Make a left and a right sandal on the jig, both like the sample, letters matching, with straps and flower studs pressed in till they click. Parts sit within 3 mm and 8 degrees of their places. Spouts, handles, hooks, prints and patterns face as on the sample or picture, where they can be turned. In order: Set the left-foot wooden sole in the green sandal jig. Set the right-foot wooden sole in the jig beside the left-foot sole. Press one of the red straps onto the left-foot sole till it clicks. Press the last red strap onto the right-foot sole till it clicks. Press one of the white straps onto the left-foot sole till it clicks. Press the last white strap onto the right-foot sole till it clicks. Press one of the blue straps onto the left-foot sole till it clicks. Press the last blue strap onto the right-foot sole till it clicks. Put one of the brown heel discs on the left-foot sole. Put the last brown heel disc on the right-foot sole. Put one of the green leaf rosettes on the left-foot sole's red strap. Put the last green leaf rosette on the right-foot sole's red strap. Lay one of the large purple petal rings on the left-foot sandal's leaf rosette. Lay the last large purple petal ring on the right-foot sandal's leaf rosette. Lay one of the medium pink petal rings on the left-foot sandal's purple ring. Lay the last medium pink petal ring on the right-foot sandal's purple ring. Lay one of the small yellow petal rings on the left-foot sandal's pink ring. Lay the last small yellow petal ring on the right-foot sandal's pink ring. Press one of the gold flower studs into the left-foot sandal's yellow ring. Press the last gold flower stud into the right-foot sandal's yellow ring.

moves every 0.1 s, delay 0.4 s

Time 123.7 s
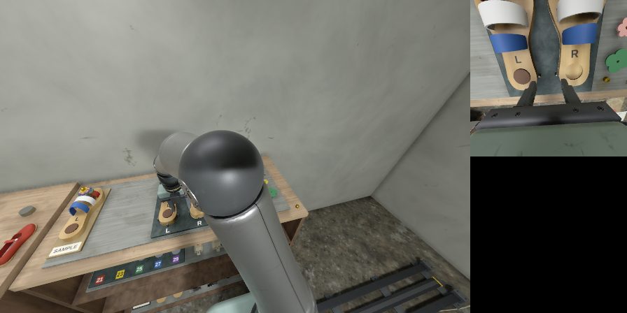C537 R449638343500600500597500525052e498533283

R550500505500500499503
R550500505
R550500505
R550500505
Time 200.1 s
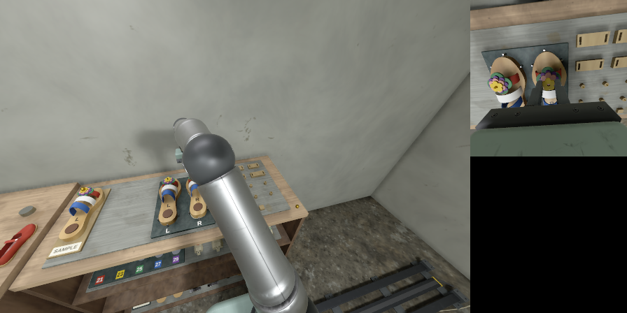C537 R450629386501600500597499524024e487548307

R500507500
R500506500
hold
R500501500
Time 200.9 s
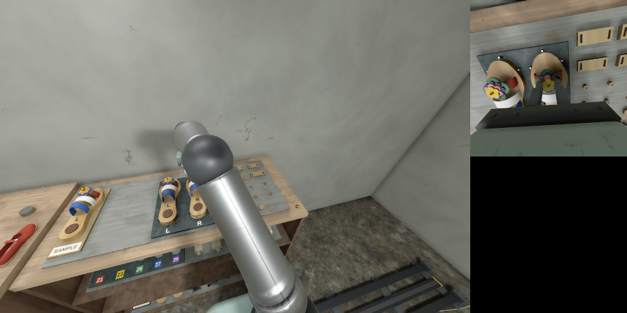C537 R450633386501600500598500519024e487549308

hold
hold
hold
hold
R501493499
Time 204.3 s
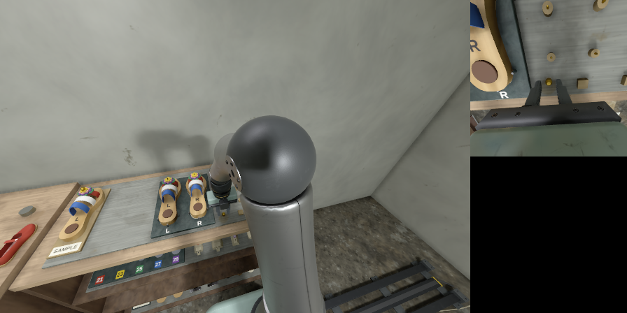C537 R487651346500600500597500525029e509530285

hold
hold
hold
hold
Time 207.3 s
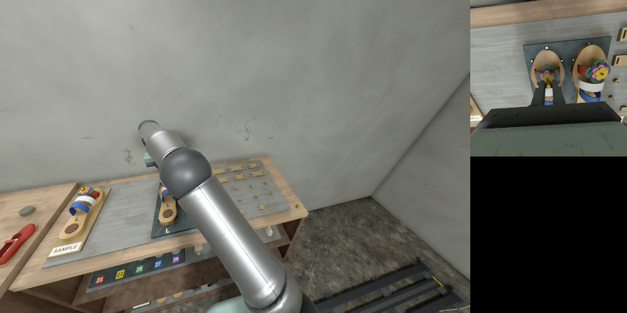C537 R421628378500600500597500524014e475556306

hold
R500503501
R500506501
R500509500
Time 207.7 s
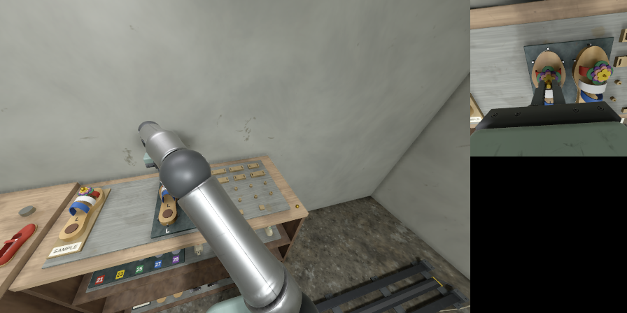C537 R421629378500600500597500524014e475556307

R500509500
R500510500
R500512500
R500513500
hold
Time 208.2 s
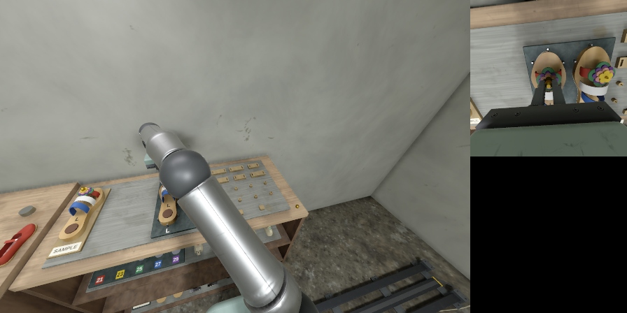C537 R421631378500600500597500524014e475557307

hold
R500517500
R500521500
R500521500
hold
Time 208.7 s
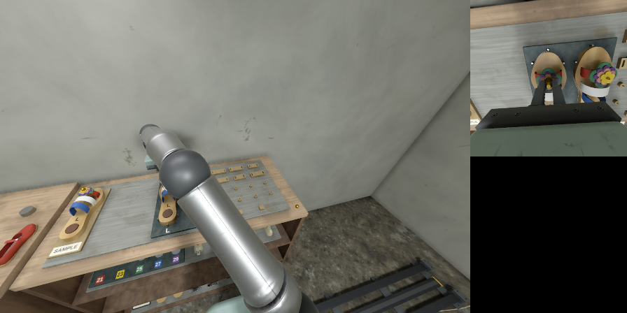C537 R421632379499600501597500525014e474557307

hold
R500516500
R500511500
R500505500
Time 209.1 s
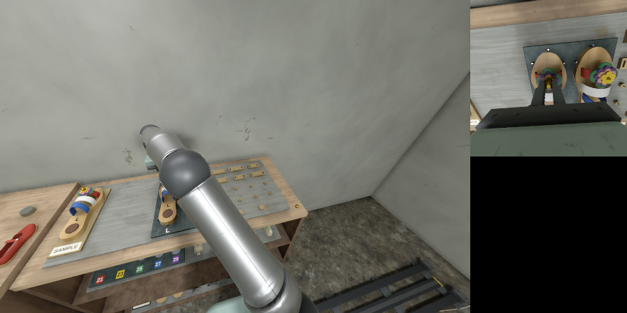C537 R420632379499600501597501525014e474557307

R500501500
R500500500
R500500500500500499512
hold
hold
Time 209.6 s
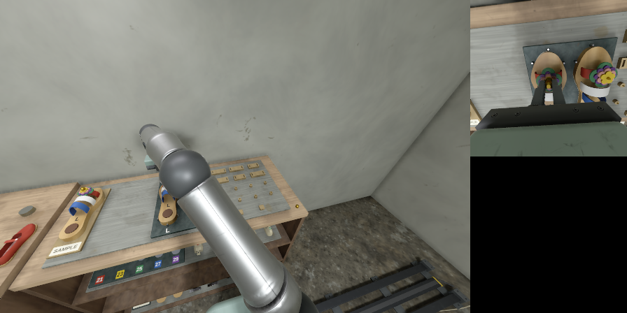C537 R421632378500600501597500525014e475557307

hold
hold
hold
R501492500
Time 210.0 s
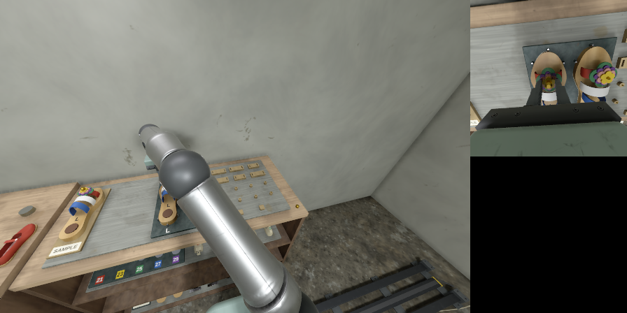C537 R421632378501600500597499525026e474557307

R505484500
R516480498
R529481496
R542487494
R550496493
R554501493e527475483
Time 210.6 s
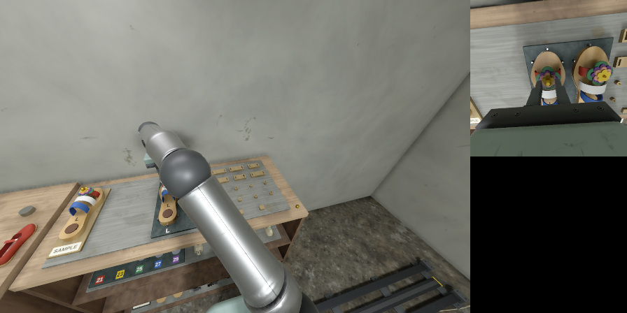C537 R422628378501600501597499525026e475556306

R554503492500500500503e526478484
R553505492e526481486
R554505493
R554505493
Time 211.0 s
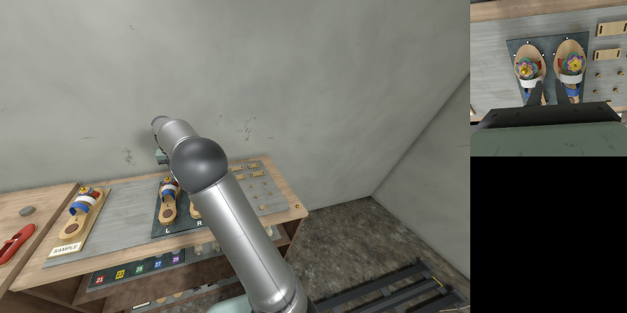C537 R439623376500600501597499525026e486545301

R554504492
R554504493499500500500
R553505493
R553505492
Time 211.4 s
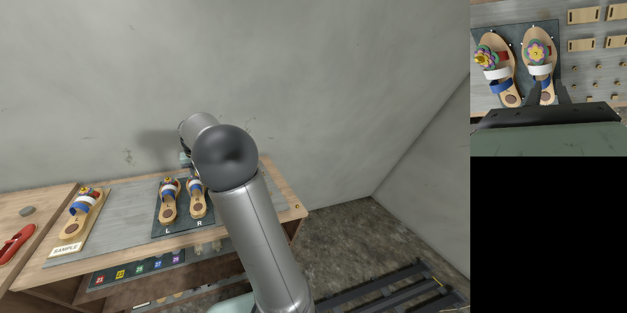C537 R463625373500600501597500525029e498536294

R553504492
R554504493
R553505493
R554505492
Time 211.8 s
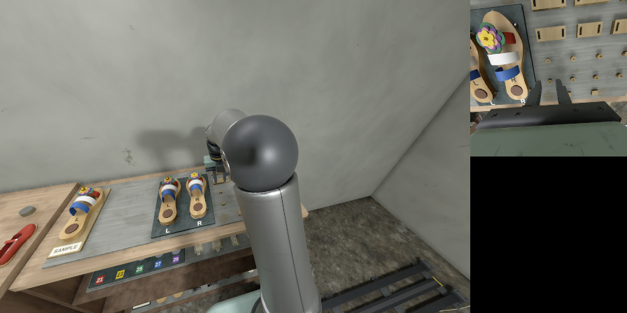C537 R486627369500600500597500525029e509531290

R554504493
R553504493
R553505492
R554505493
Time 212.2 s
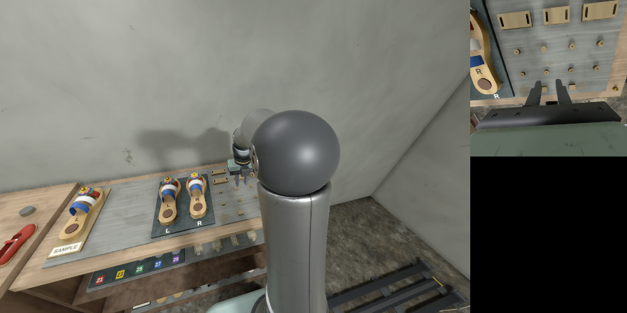C537 R510629366500600500597500525029e518528286

R554505493
R554505493
R552507493
R547513494e504505517
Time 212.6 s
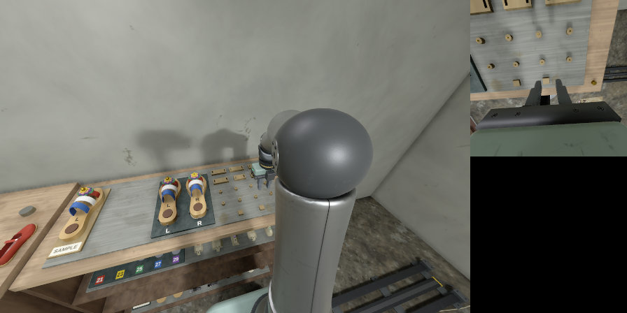C537 R534631362500600500597500525029e524527285

R540520494e503507522
R529526496
R519527497
R509524499
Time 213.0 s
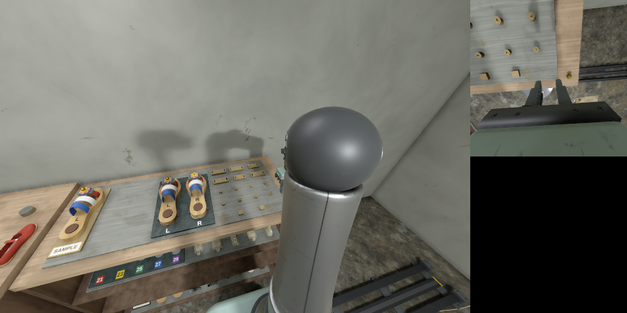C537 R557634359500600500597500525029e528528288

R503519499
R500511500
hold
R500500500
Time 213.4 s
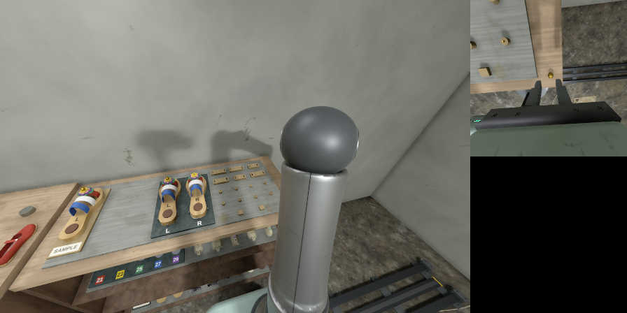C537 R571644357500600500597500525029e529532298

hold
hold
R500504500
R500509500500499500500
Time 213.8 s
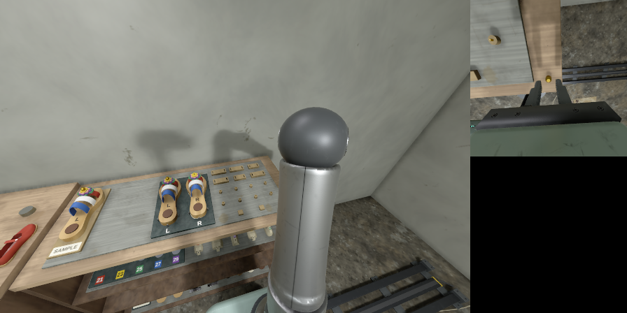C537 R572649357500600500597500525029e530533301

R500512500
R500513499
R499512499
R500508500
R500504501
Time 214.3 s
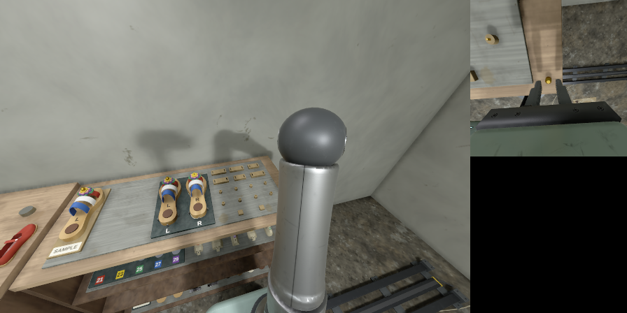C537 R572652357500600500597500526029e530534302

hold
R500500500
R500500500500500500471
hold
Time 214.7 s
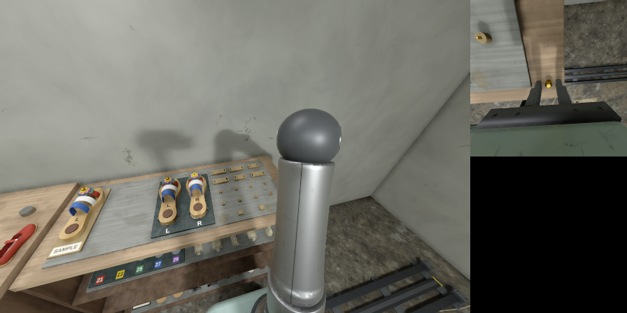C537 R572656357500600500597500525029e530535306

hold
hold
hold
hold
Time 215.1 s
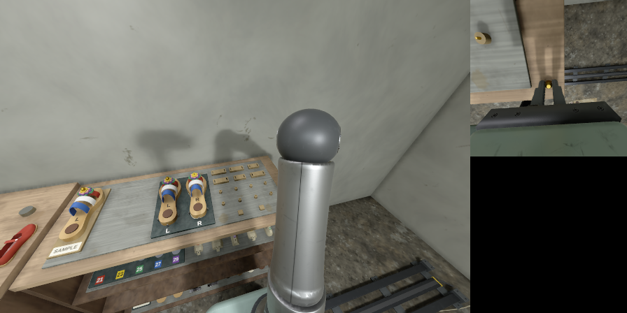C537 R572656357500600500597500525014e530535306

R500493500
R500483500
R500471499
R499461500
R497453501
R493451502
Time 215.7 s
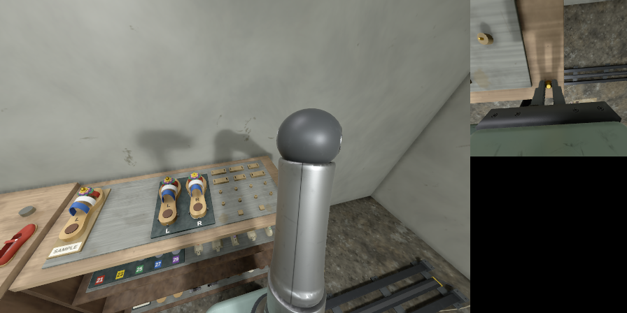C537 R571654357500600500597500525014e530535305

R483458504
R472468507
R460480510
R452490511
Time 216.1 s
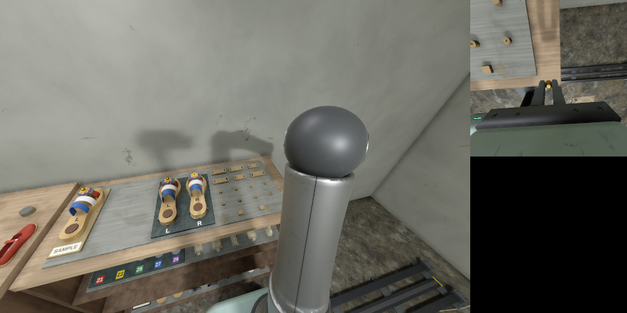C537 R570636358500600500597500525014e530530294

R449497512
R449499512
R449500512
R449501512
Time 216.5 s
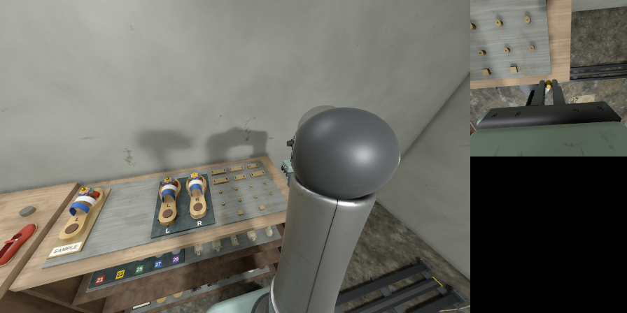C537 R556624361500600500597500525014e529527284

R449501513
R449500513e482504509
R448500512
R449500512
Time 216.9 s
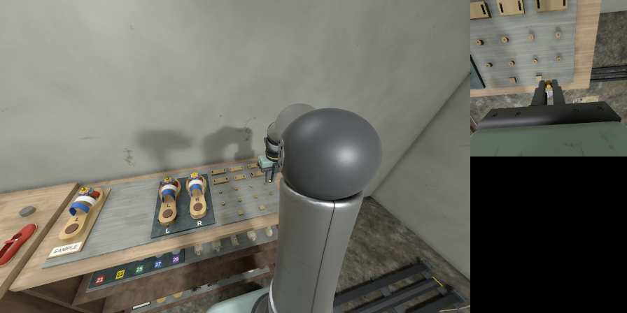C537 R534623366501600500597500525014e525527284

R450500512
R449500512
R448500512
R449501512
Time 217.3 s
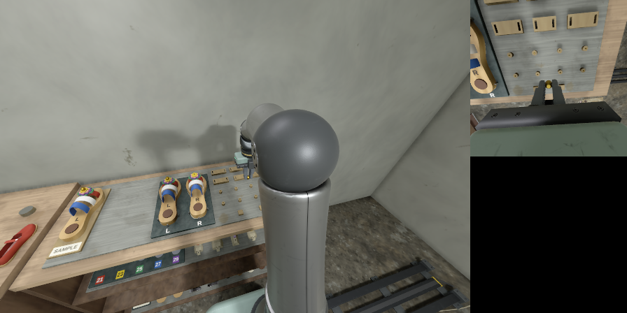C537 R511623371500600500597500525014e517529288

R449501512
R449500512
R450500513
R450502512
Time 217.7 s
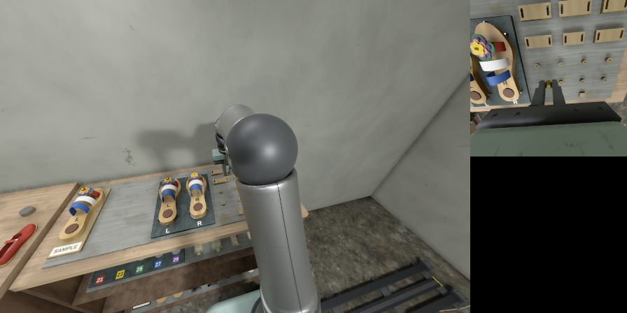C537 R489623377500600500597500525014e509532294

R453505511e473520514
R459509510
R473512507
R486512504
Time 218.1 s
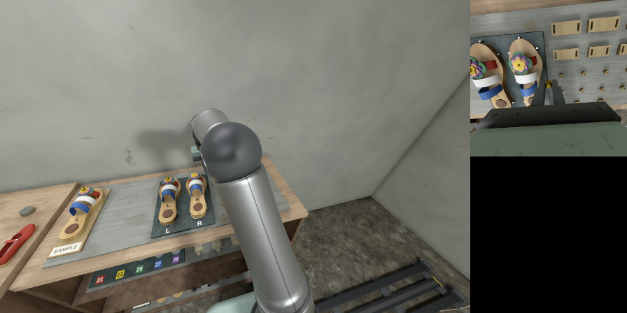C537 R466623382500600500597500525014e498539300

R495507501
hold
hold
hold
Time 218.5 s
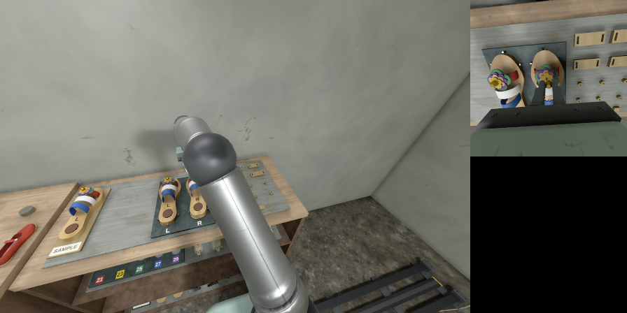C537 R451627386500600500597500525014e488547306

hold
R501504500
R501508501
R501512501
R500514500
R500514500
